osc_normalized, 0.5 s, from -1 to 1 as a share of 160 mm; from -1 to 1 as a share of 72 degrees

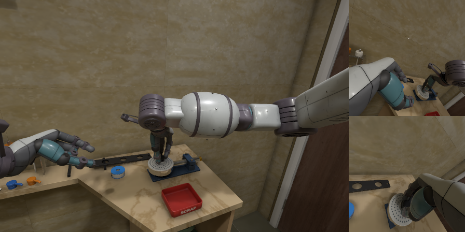R 621 -171 86, 0 -1 -100, 55 -84 1, 21, tips 22 37 154, 34 78 156, 9 79 155. L 577 93 194, -14 -86 -49, -98 18 -4, 29, tips 21 -24 153, 22 -92 154, 8 -54 93. Base. Camera 98 157 476, 76 -56 -33, -57 -82 6

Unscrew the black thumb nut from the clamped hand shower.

[0.003, -0.003, 0.002, 0.000, 0.002, 0.413, 0.95, 0.014, 0.135, -0.051, -0.011, -0.059, -0.026, -0.006, -0.054, -0.024, 0.000, 0.000, 0.000, 0.000, 0.000, 0.000, 0.51, 0.000, 0.000, 0.000, 0.000, 0.000, 0.000, 0.000, 0.000, 0.000, 0.000, 0.000, 0.000]
